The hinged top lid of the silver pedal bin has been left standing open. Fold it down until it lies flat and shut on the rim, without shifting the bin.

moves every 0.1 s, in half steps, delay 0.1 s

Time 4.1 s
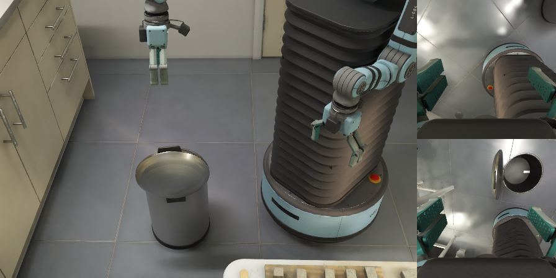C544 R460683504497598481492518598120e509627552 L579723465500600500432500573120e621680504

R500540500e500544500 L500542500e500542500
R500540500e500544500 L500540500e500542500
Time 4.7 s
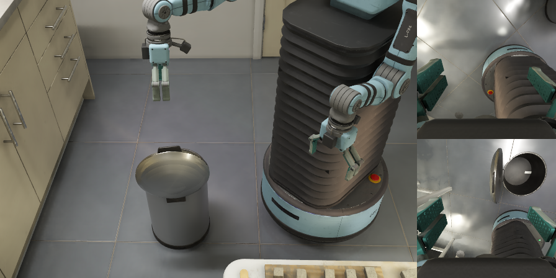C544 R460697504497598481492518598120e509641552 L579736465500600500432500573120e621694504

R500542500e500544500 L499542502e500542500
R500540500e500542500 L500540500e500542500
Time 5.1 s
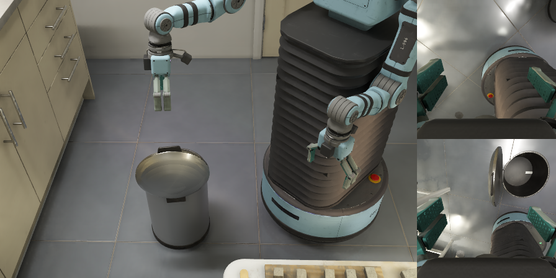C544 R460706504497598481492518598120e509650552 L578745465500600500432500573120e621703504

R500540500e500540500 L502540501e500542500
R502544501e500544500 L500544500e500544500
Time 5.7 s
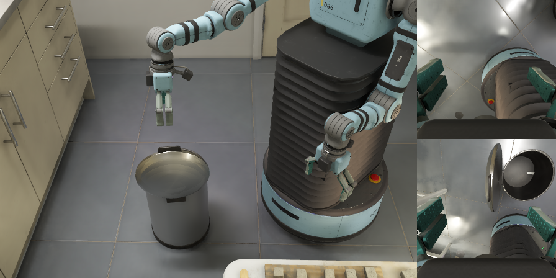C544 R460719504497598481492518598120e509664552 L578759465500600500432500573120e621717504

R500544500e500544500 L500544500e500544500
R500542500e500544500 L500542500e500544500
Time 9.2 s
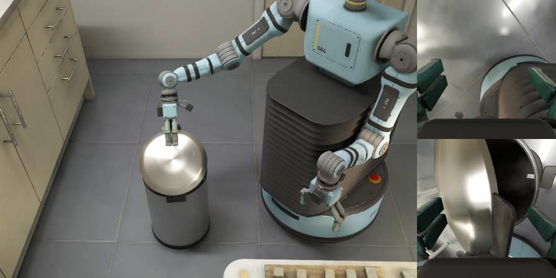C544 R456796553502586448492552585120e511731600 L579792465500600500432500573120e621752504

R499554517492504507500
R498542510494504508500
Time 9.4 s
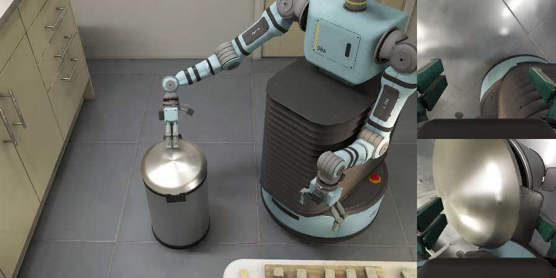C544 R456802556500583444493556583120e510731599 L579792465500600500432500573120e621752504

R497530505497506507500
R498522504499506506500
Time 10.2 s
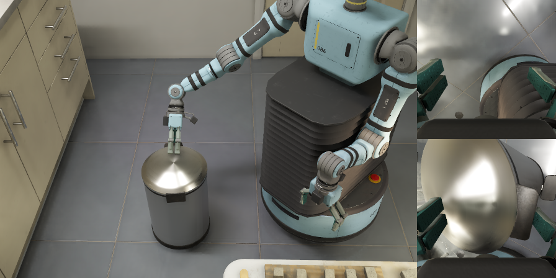C544 R456810557491581442492557582120e512732599 L579792465500600500432500573120e621752504

R500506500
hold
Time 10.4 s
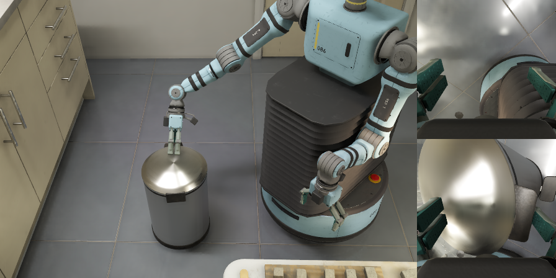C544 R456812557490581442492557582120e512733598 L579792465500600500432500573120e621752504

hold
hold
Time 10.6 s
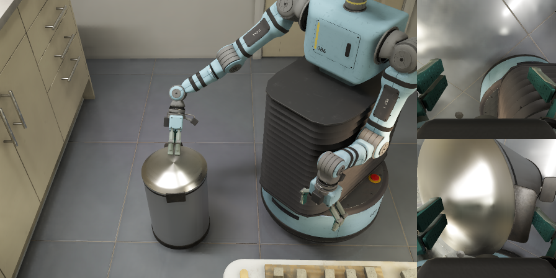C544 R456812557490581442492557582120e512733598 L579792465500600500432500573120e621752504

R498500514502500501500
R497494530503500499500
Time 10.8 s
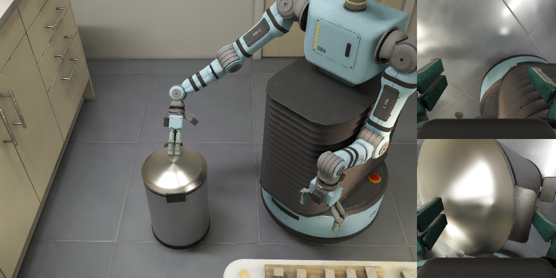C544 R456812559489581443492557582120e512733599 L579792465500600500432500573120e621752504

R496470540504500497500
R495444544504500497500
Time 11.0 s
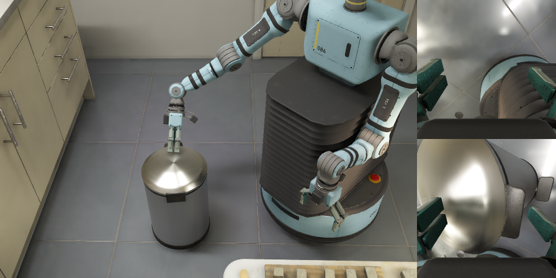C544 R455809563490582444492555583120e513733604 L578792465500600500432500573120e621752504

R497416539504498497500
R500398529504496495500
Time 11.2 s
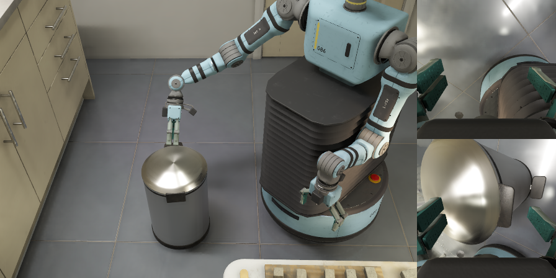C544 R455800567490583446493554584120e515733613 L578792465500600500432500573120e621752504

R502394519504496495500
R501402512503496495500
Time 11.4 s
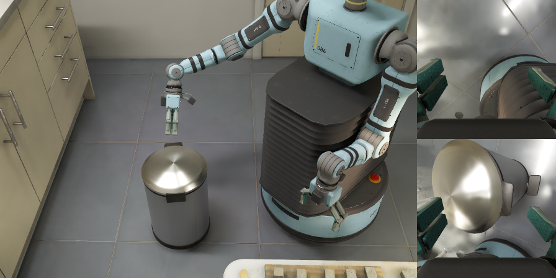C544 R455789569492585448493552585120e515730620 L579792465500600500432500573120e621752504

R500438504
R499478502499498497500
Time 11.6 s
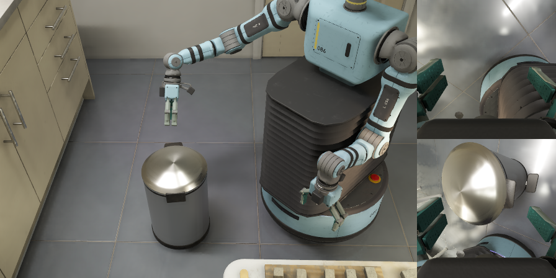C544 R455782570493585449492551586120e514728623 L579792465500600500432500573120e621752504

hold
hold
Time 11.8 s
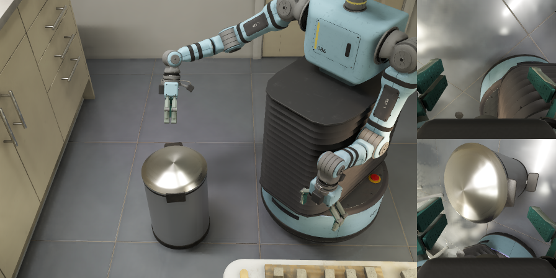C544 R455781570493585448492551586120e514727623 L579792465500600500432500573120e621752504

hold
hold
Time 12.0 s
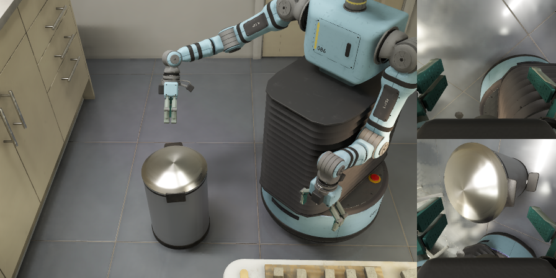C544 R455781570494585448492552585120e514727623 L579792465500600500432500573120e621752504

hold
hold
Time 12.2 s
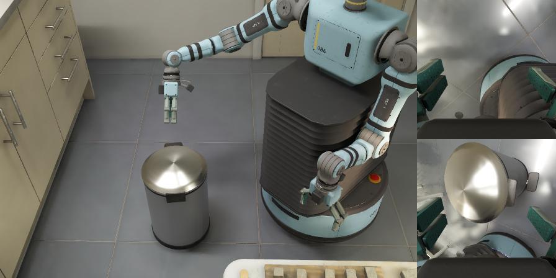C544 R455781570494585448492552585120e514727623 L579792465500600500432500573120e621752504

hold
hold
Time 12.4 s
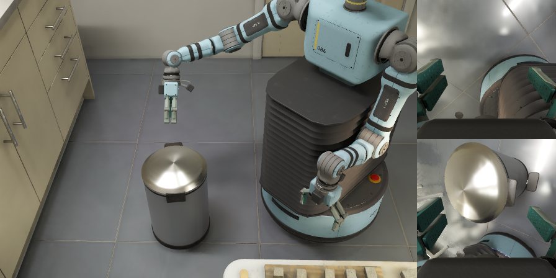C544 R455781570494585448492552585120e514727623 L579792465500600500432500573120e621752504

hold
hold
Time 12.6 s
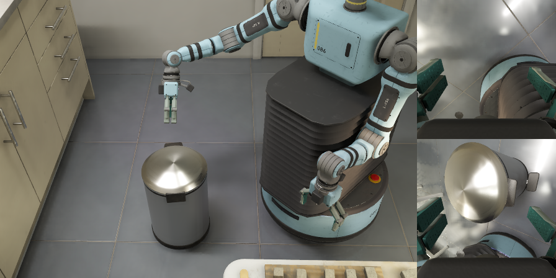C544 R455781570494585448492552585120e514727623 L579792465500600500432500573120e621752504

done
